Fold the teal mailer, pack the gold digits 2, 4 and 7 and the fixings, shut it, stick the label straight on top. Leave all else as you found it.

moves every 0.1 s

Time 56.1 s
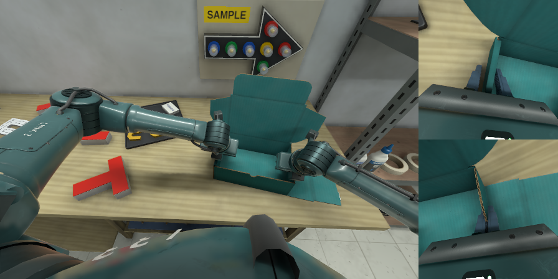C544 R566621339512587548597500475002e611575259 L511619356513586549596500474030e431553327 E515546

R502498499499502500500 L500504501
R502497499 L500503500
R500494500
R500480500
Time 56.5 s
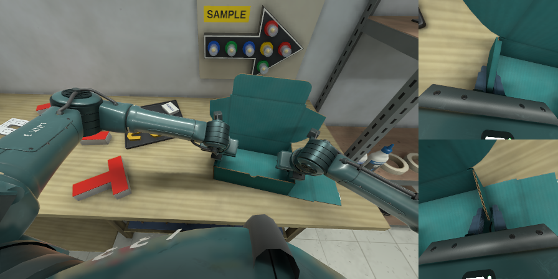C545 R566620339513587547596500474020e611574259 L511620356513587548596500474010e431553327 E515546

R500462500e506484507
R500454500e507480509
R501458498499500500480 L499502500
R507480489493500502500 L492502498
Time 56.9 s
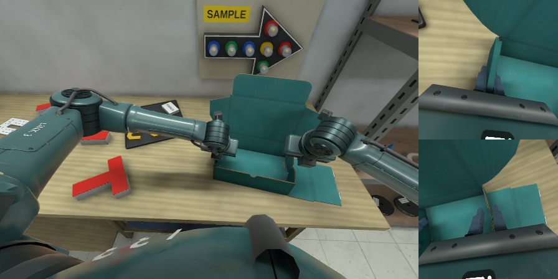C545 R566602338513587547596500474018e613567263 L511620356513587548597500474009e431553327 E515546

R514503478486500504500 L484502497
R517513472482500505500 L480501496
R517514470481500505500 L480501496
R518517470481500505500 L480501497
